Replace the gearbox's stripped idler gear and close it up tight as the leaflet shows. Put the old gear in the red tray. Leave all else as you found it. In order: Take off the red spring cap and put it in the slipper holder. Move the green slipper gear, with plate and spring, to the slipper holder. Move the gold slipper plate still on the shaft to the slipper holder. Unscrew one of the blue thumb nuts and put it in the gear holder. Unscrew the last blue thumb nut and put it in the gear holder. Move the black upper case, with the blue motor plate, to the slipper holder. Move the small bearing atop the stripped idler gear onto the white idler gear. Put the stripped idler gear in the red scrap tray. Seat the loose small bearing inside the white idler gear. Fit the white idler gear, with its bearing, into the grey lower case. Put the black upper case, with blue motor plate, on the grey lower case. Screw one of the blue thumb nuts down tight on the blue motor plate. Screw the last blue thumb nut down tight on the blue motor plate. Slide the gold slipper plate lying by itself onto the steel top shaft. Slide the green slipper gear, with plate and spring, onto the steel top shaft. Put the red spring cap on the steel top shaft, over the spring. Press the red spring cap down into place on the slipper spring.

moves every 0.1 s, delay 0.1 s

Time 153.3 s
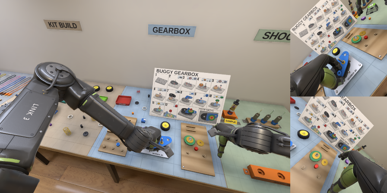C541 R580629325501600500521500598096t515487623i524605624m506606625r490540566l479539559e629554253 L510642326500600500454500411024t515472625i523434625m506433626r490459566l479461559e437550323

hold
Lt500494500i500503501m500506500
L499499499500499500500
L499499499500498500500t500495500i500505500m500506500
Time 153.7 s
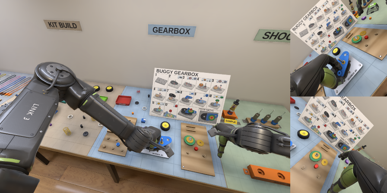C541 R580629325501600500521500598096t515487623i524605624m506606625r490540566l479539559e629554253 L510642327500600500455500411018t515469625i523435626m506436626r490459566l479461559e437550323

L499499499500496500500t500498499i500502499m500502499
L499499499500487500500t500494498i500503499m500504498r500500499l500500499
L500500499500475500500t501489496i499504498m499506497r500500497l500500497
L500500500500460500500t500494498i500502499m500503498l501500497
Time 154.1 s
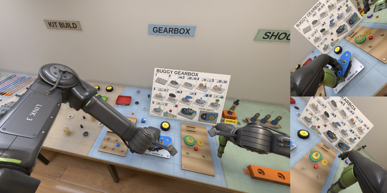C541 R580629325501600500521500598096t515487623i524605624m506606625r490540566l479539559e629554253 L510642327500600500468500405012t515465624i523439625m507439625r490459565l479461559e439552323

L500499501499448500500t501494498i500503499m500504498r500500497
L500499501499443500500t501492497r500500497l501499498
L499500501500441501500t501490497i499504499m500505498l500500498
L499500501500441501500t502488496r500500497l500500498
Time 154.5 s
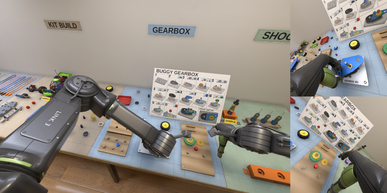C541 R580629325501600500521500598096t515487623i524605624m506606625r490540566l479539559e629554253 L510642327501600500542499409010t515465623i524440624m506440625r490460561l479460555e451561324

L498500501499441501500t502486496i499504499m499506498l500500498e531511494
L498500501499442500500r500499497l500499498e530498495
L499500501500441500500t502486495i499505498l500499498e524493496
L499500501500441500500t502485495i499506498m500507497
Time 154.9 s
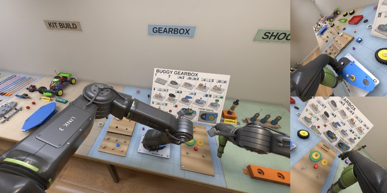C541 R580629325501600500521500598096t515487623i524605624m506606625r490540566l479539559e628554253 L510641327500600500599500483009t515464623i523441624m506440625r490459558l479459552e466565321

L499500501499441500500t502486495r499499499l500499499
L498500501499441500500
L499500501499442500500
L499500501500442499500r500499499
